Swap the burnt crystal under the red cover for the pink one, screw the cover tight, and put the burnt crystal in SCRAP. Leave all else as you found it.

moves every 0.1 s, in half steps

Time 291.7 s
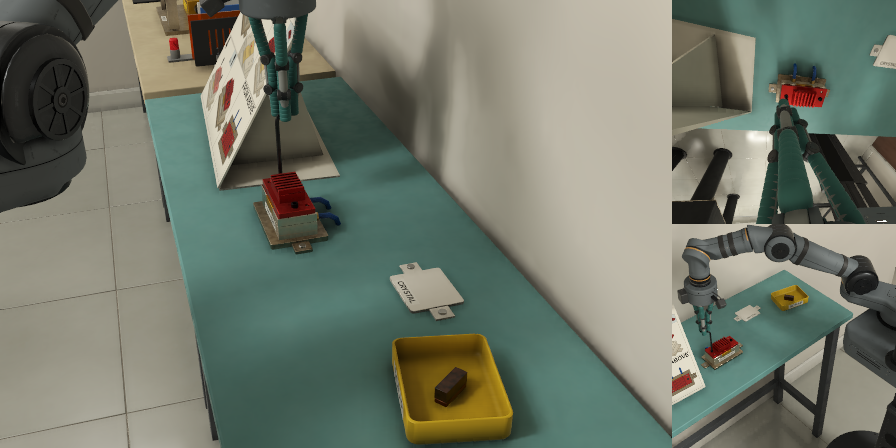C529 R479600513501600502586500449010e458519457

R511500487499610497500e504502491
R507500486499612497500
R504500484500612500500
R501500485500610500500
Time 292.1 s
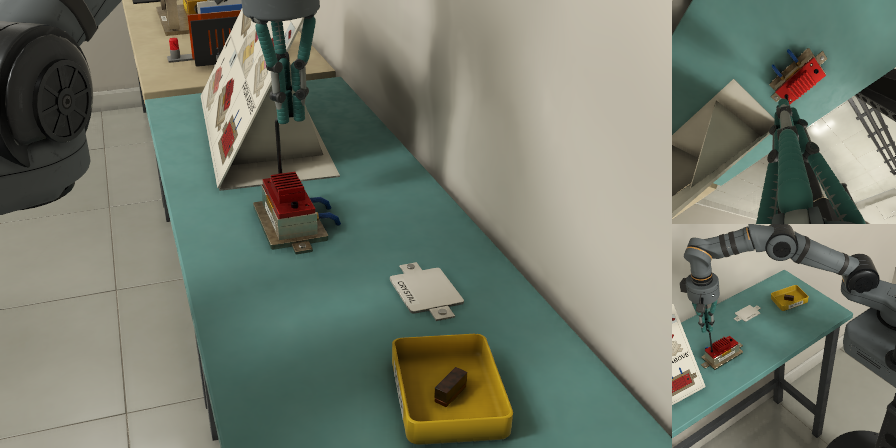C529 R481600510503600500520500402010e459519455

R496500485498610499500
R494500486498612499500
R491500487500612500500
R487502489500610500500
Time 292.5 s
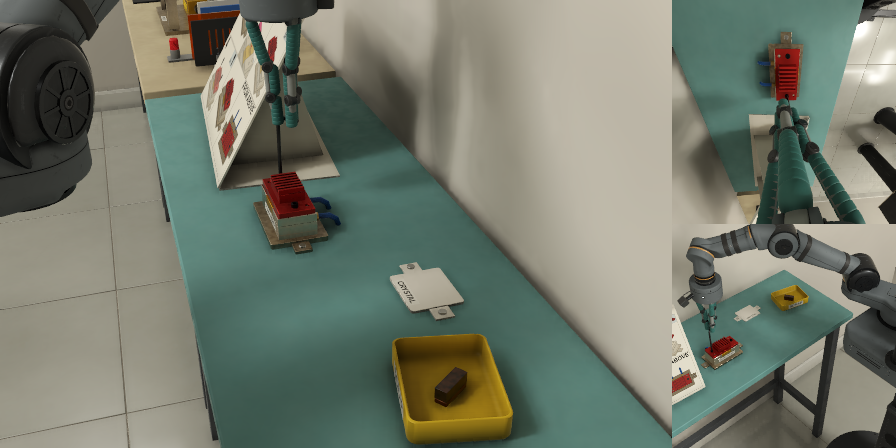C529 R480600507502600498440500420010e459517453

R485500490500610500500e500500496
R482500496498612499500e496504494
R483502498500610500500
R486502502500602500500
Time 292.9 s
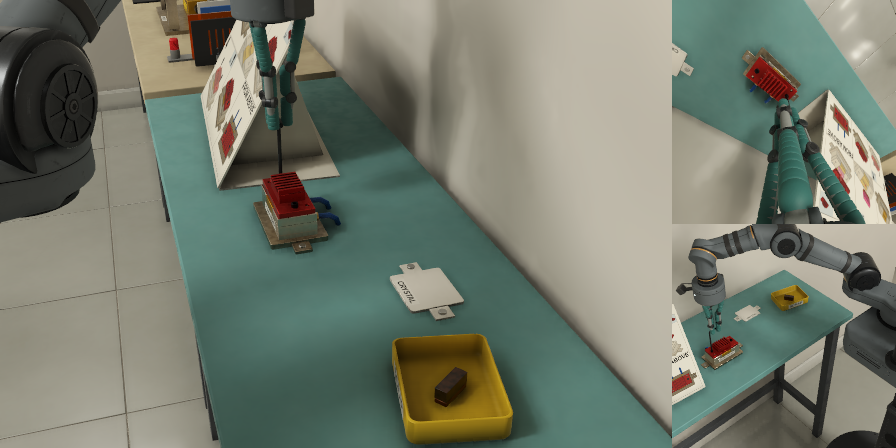C529 R476600505500600497400500491010e458517452

R487502504500590500500
R490502506500572500500
R494502504500550500500
R496502503500526500500
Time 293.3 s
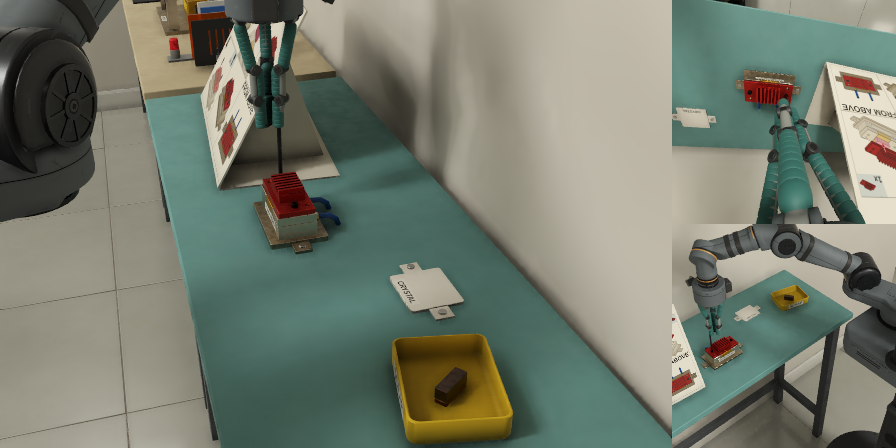C529 R474600506499600498410500544010e457517452

hold
hold
R502494501500492500500
R503488499500482500500
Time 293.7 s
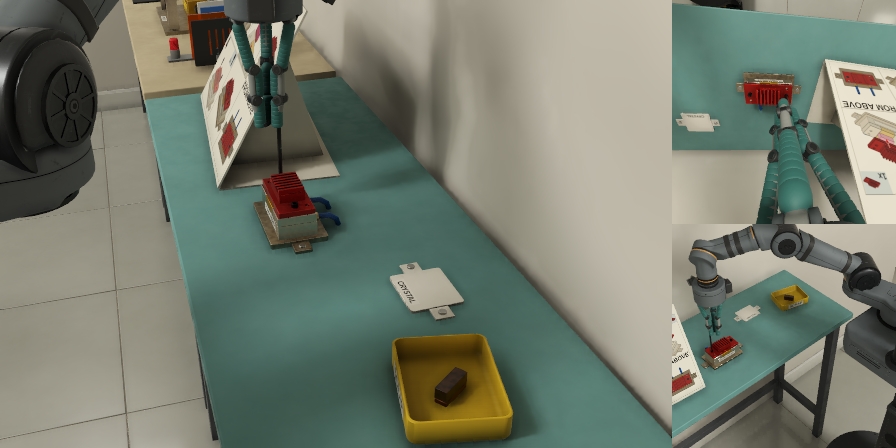C529 R474600506499600497411500545010e457517453

R505490498500468500500
R509496496500450500500
R511498496500430500500
R514500498500412500500
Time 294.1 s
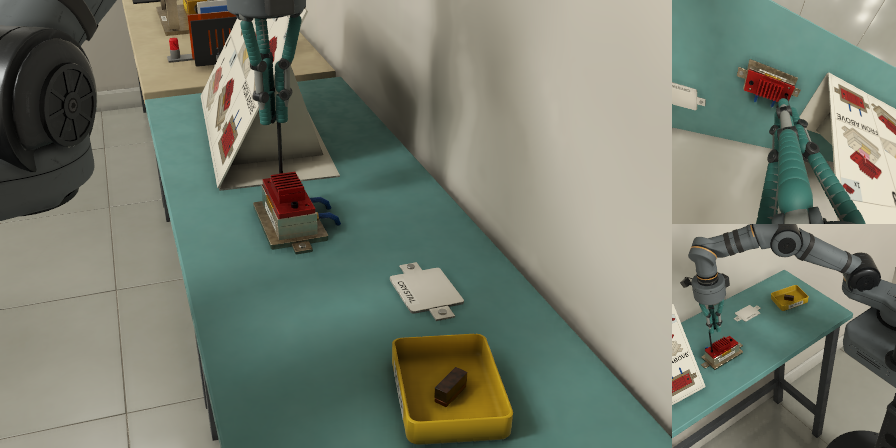C529 R476598506500600497400500509010e457516452

R515500501500400500500
R514500503502394501500
R514500507502392501500
R513500509500390500500
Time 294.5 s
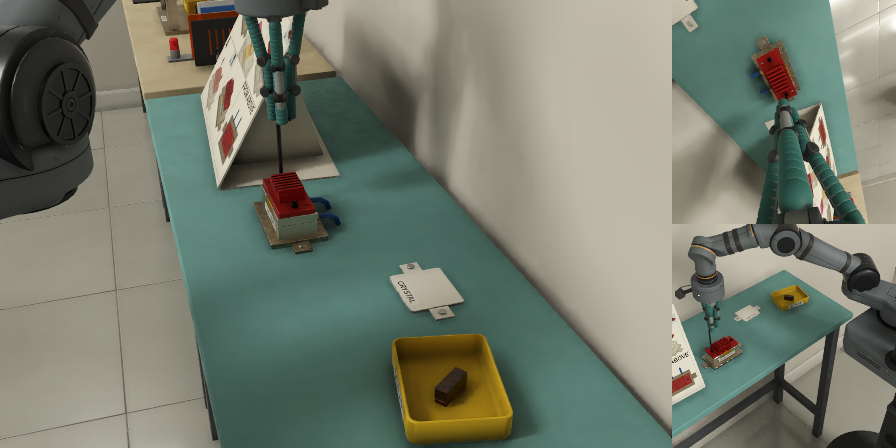C529 R479598506502600498423500436010e458516453

R512500513500390500500
R508500515500392500500
R505500516502392501500
R504500515502390501500
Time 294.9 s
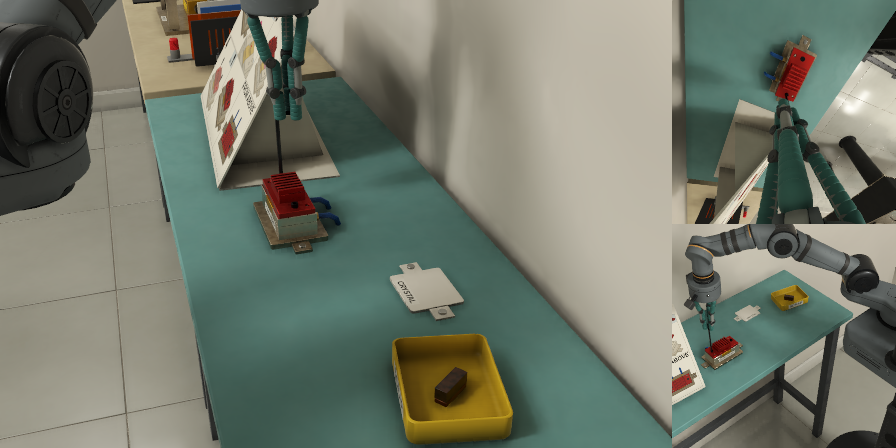C529 R481598509503600500495500400010e458517454

R499500515500390500500
R496500516500390500500
R492500516500390500500
R489500513499390502500
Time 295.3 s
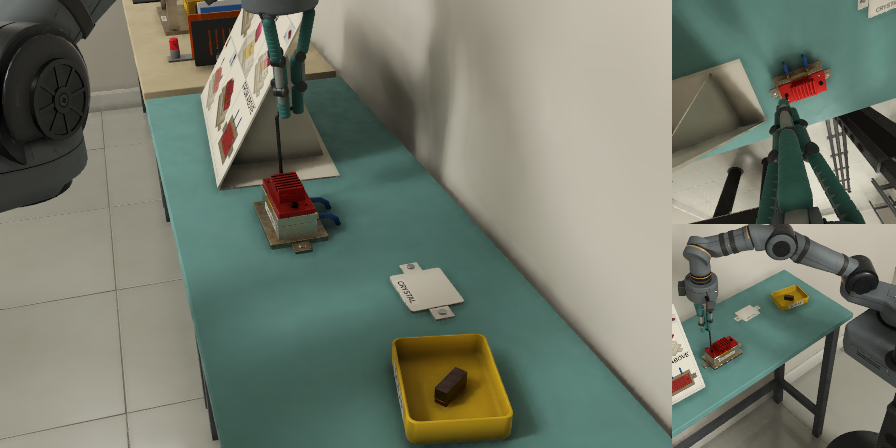C529 R480598513502600502571500430010e458518456

R487498509500390500500
R486500506500390500500e498506504
R485500504499390502500e499510502
R484500501499392502500
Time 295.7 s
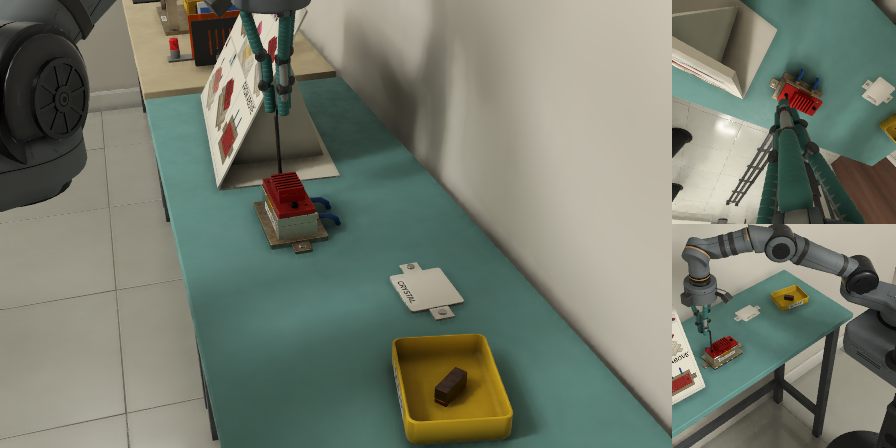C529 R477598514500600503600500505010e457519457

R484500496501392503500
R483500494501390503500
R487500491500390500500
R487500489500392500500
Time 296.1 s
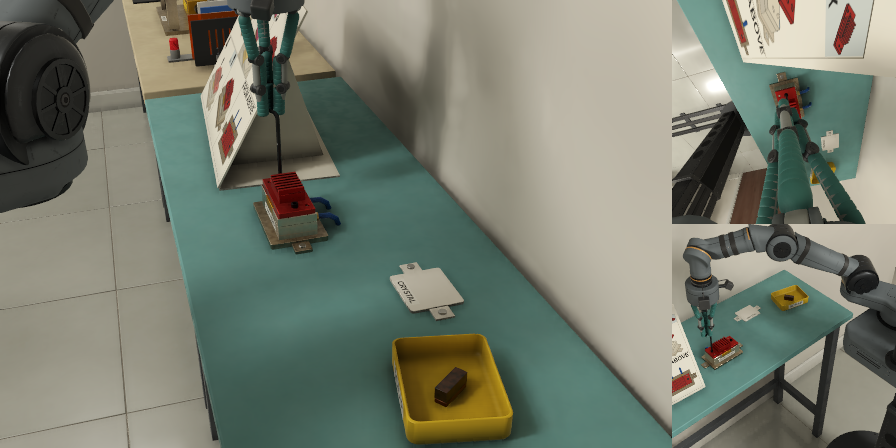C529 R474598513498600502563500577010e456518456

R493500487500400500500
R496500487500410500500
R497500487500430500500
R497500492499452502500
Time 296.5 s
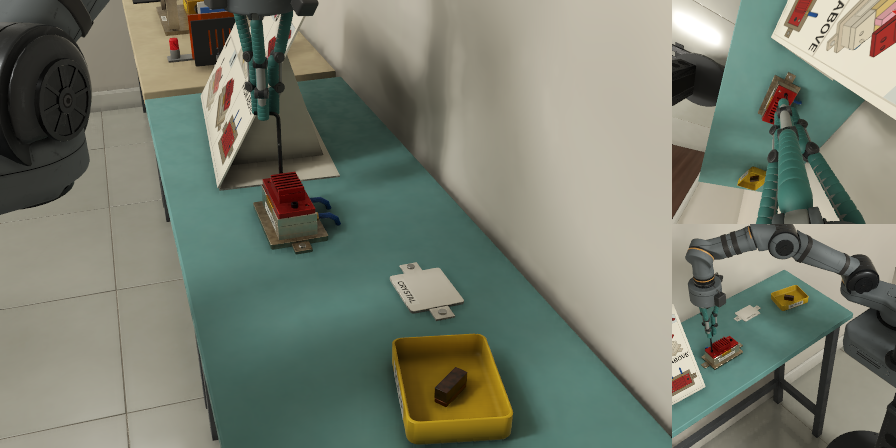C529 R472598510497600500502500600010e456516455

R499500497499474502500
R500500500
hold
R500498500501500498500
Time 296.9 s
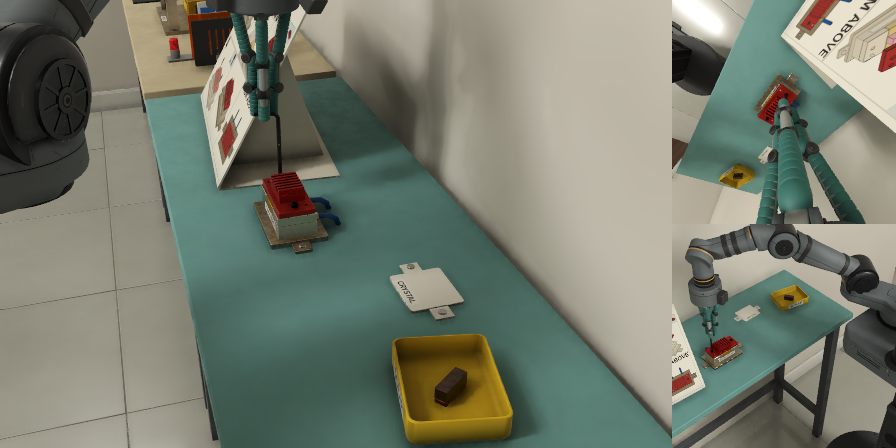C529 R472598510497600499491500600010e456516455

hold
hold
R501508498
R501512498
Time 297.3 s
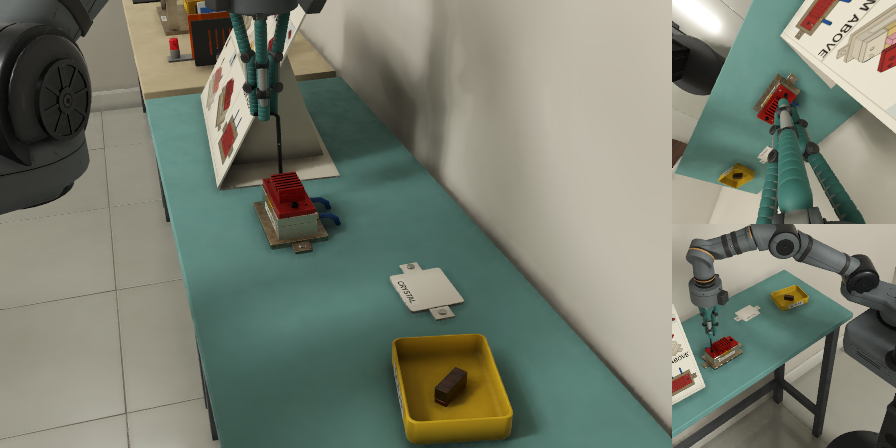C529 R472599510497600500490500600010e456516455

R500510500
hold
hold
R500500504500522500500
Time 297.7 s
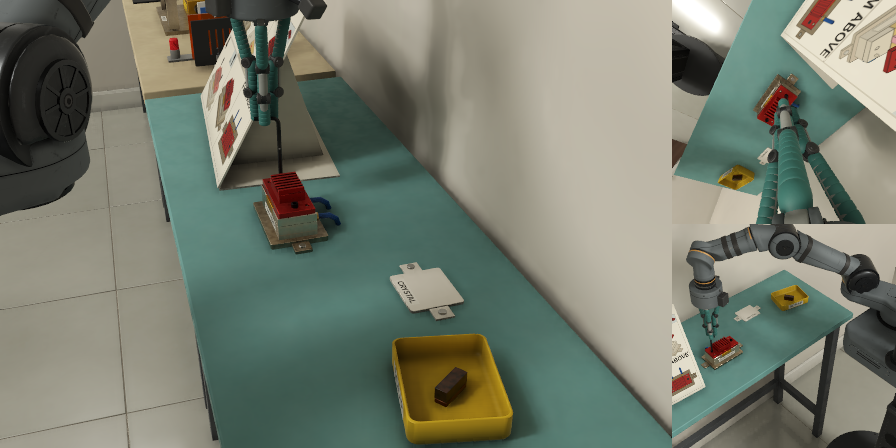C529 R472600510497600500490500600010e456516455

R503502508500550500500
R504502511500572500500
R507502513501588498500
R509502513499602497500e502514505
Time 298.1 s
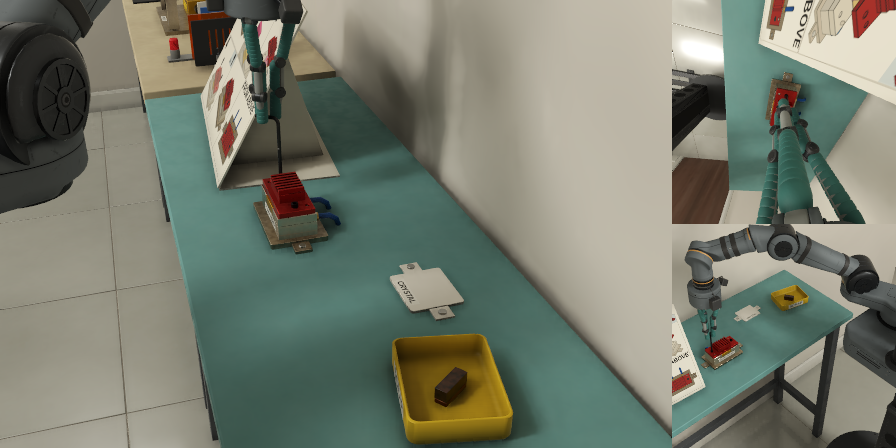C529 R473600512498600501540500591010e456517456

R513502511500608500500
R516502508500610500500
R517502506500610500500
R516502504499612497500
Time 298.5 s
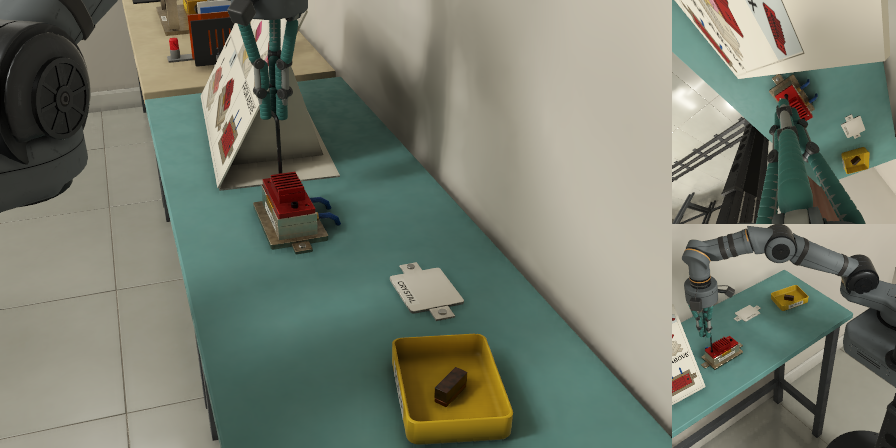C529 R476600514499600502595501532010e457520457

R516502499499610497500
R516502495501610498500
R515502492501610498500
R513502491500610500500
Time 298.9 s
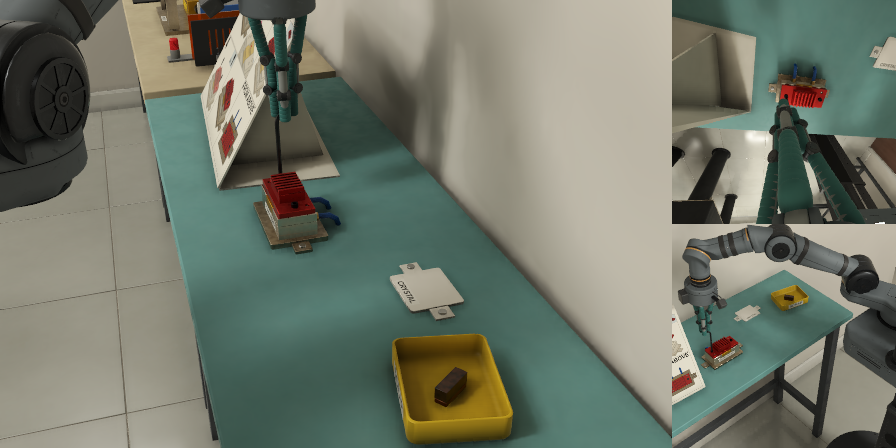C529 R479600513501600502587500451010e458519457

R510502489500612500500
R507502486498612499500e504502491
R505502485499612497500
R501502485500610500500
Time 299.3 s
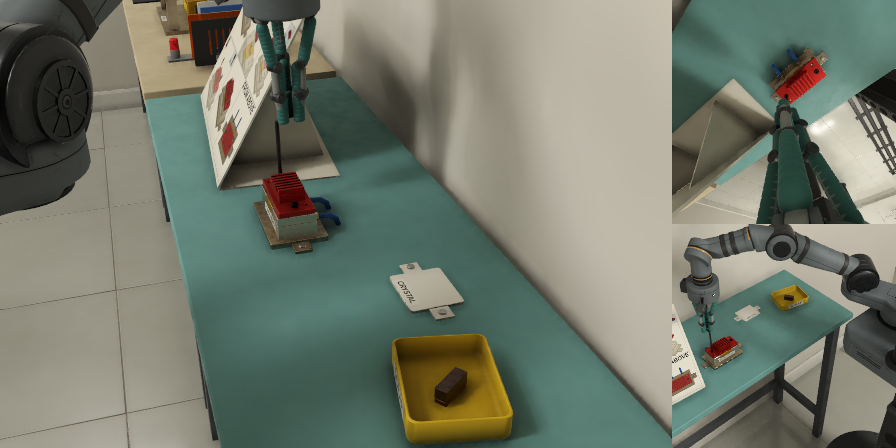C529 R481600510503600500521500402010e459519455

R496502485500610500500
R494502486498610499500
R491502487498610499500
R487502489498612499500
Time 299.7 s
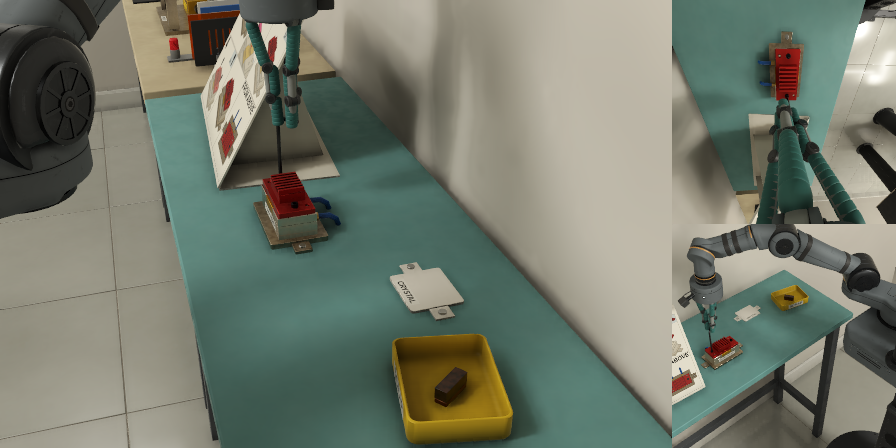C529 R480600507502600499441500419010e459517453

R485502490500612500500
R483502494500610500500e498502495
R483502498500608500500
R485502504498602499500
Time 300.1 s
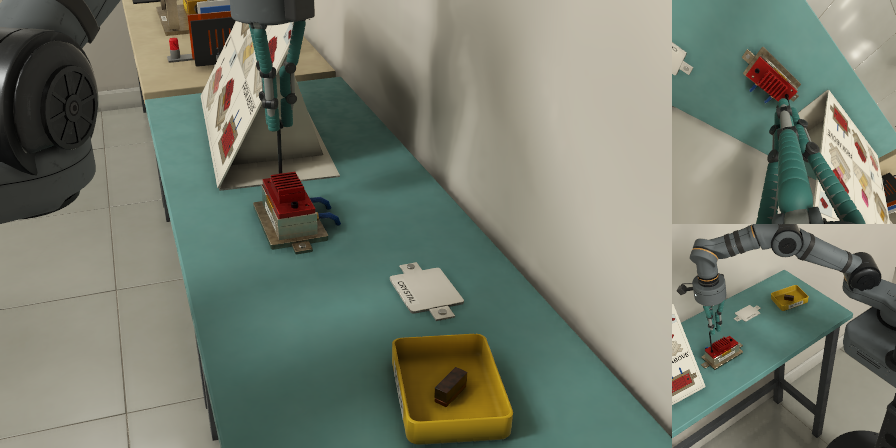C529 R476600505501600498401500490010e458516452

R487502504500590500500
R490502506500570500500
R496502504500550500500
R498502504500528500500
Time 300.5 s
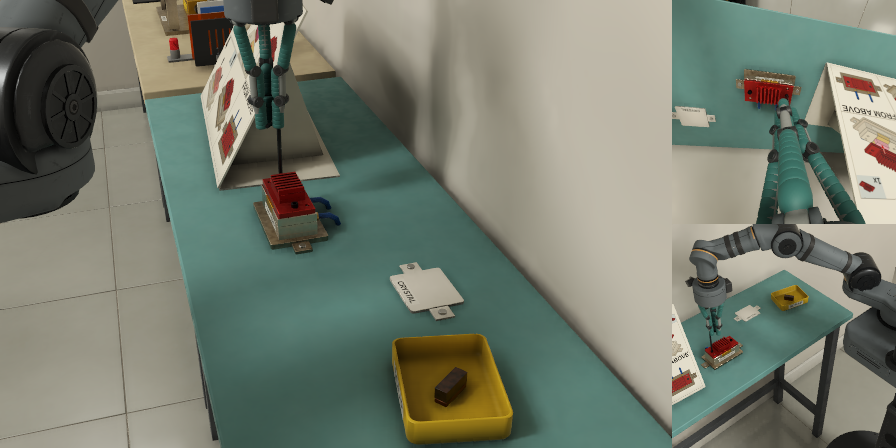C529 R474600506499600498410500543010e457517453

hold
hold
R502494501500492500500
R504488500500482500500
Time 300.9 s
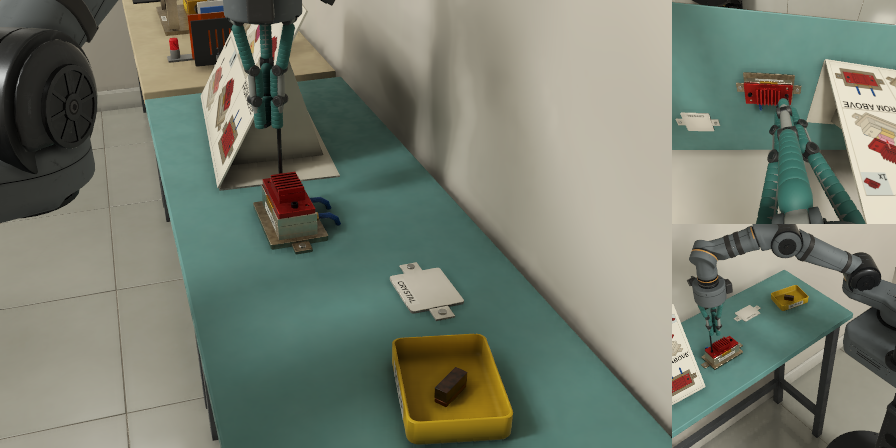C529 R474600506499600498411500545010e457516453

R505490498500466500500
R506496496500448500500
R511498496500428500500
R514500498500412500500
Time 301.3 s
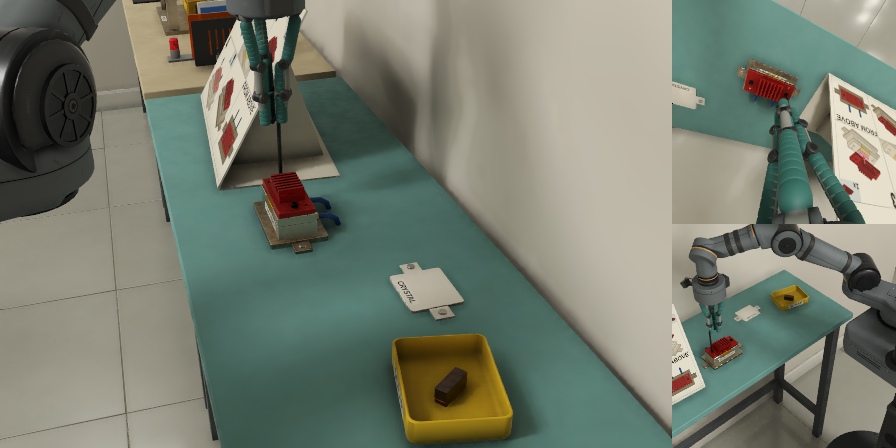C529 R476598506500600497400500508010e457516452

R515500501500400500500
R516500504500394500500
R514500507500392500500
R513500511500392500500
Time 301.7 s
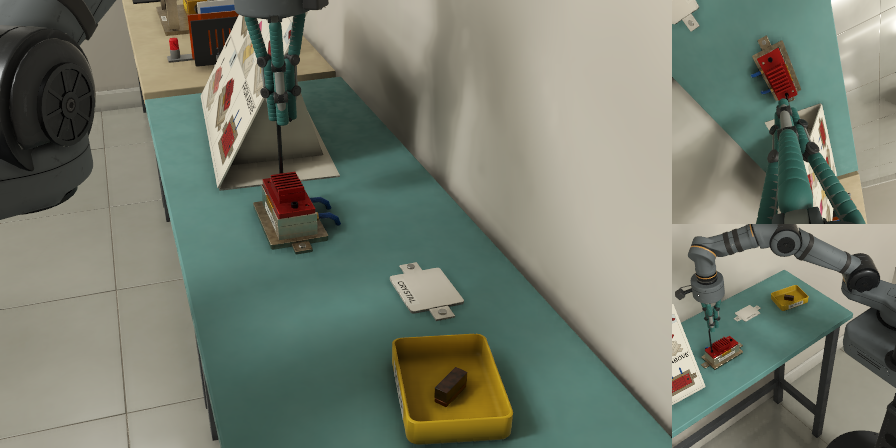C529 R479599506502600498424500435010e458516453

R512500513502390501500
R509500513502390501500
R506500514500390500500
R503500517500392500500
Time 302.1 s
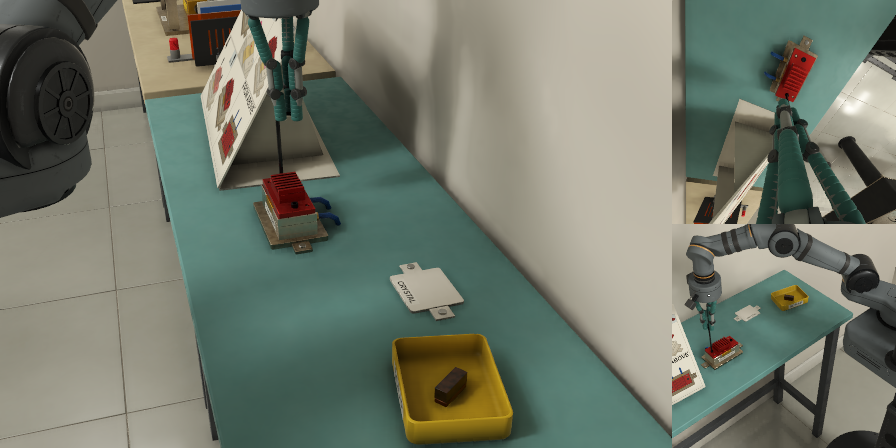C529 R481599509503600500497501400010e458517454

R498500517500390500500
R495500515500390500500
R493500514499390502500
R489500513499390502500
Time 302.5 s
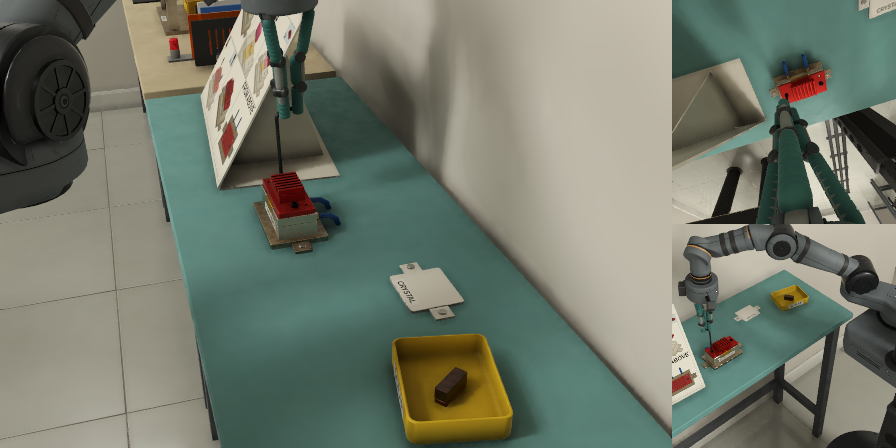C529 R480599513502600502572500430010e458518456

R487500512502390501500
R486500506502392501500
R484498501500390500500
R484498501500390500500
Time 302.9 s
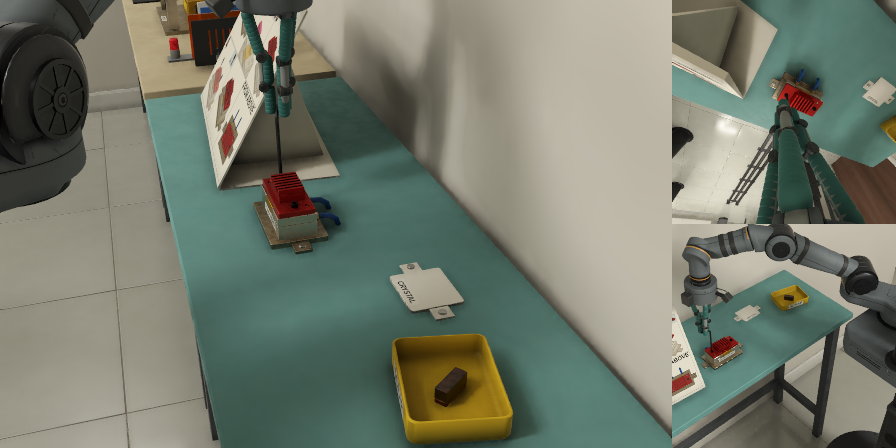C529 R477598514500600503600500506010e457518457

R483500498499390502500
R485502495499390502500e499504497
R487500491500390500500e500504496
R489500486500392500500e498496495
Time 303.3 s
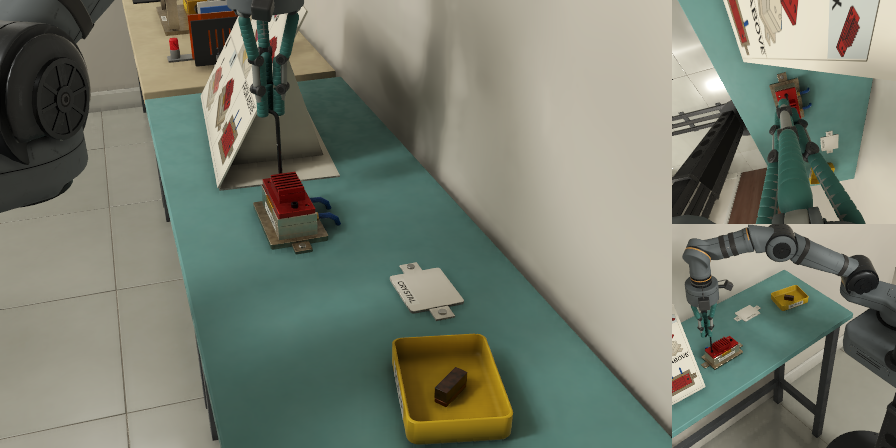C529 R474599513498600502563500578010e456518456

R491500487499400502500
R495500488499412502500
R498500490500430500500
R500500491500450500500
